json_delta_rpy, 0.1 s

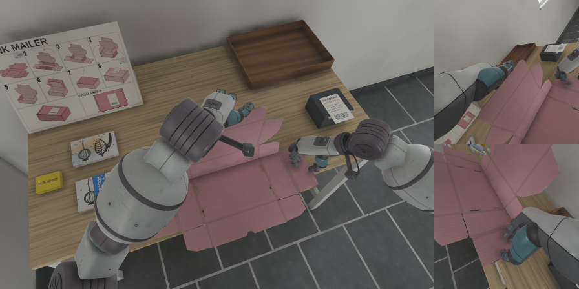R 608 -286 825, -5 -4 -100, 78 62 -6, 31, tips 21 32 153, 30 83 154, 6 84 154. L 683 -5 1065, 9 -6 -99, -85 52 -11, 0, tips 83 -118 98, 33 -101 130, 7 -105 137. Base. Camera 329 132 1658, 47 -17 -87, -33 -94 1

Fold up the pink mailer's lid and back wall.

{"right": {"grip": 0.30, "index": {"index_x": -0.7, "index_y": 1.2, "index_z": 0.1}}, "left": {"position": {"x": -21.4, "y": 2.0, "z": -2.9}, "rotation": {"roll": 0.2, "pitch": 0.7, "yaw": -1.3}}}
